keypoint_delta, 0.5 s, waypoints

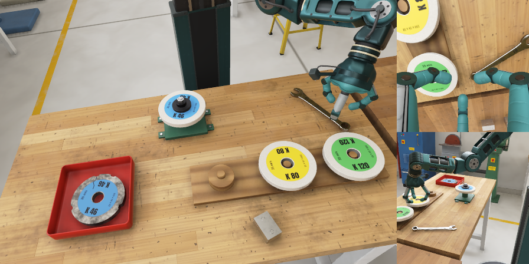R 330 565 515, -1 100 0, 58 0 82, 43, tips 0 -30 136, 26 15 137, -26 15 136. Base. Camera 697, -7 77 63, 100 9 0

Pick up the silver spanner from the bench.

R552526525535500485468499517t500500500i500500500m500500500
